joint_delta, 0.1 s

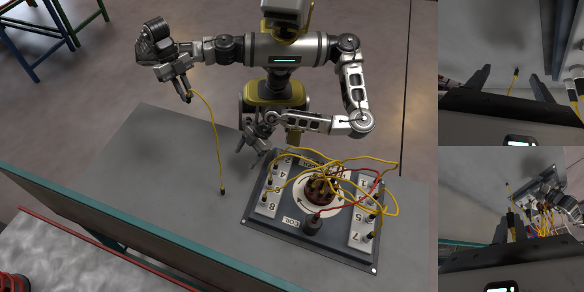R joints 82 85 -35 116 117 -102 -2, 335 -326 410, 36 34 -87, -69 73 0, 15. L joints 72 8 -93 109 44 -68 53, 365 -135 109, 34 -45 -83, 80 59 0, 84. Torso joints 447. Base. Camera 985 -141 1033, -59 -9 -80, -7 100 -5

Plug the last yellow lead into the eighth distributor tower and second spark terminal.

R500509501503507484501485 L468485481443465544484500 B500500500
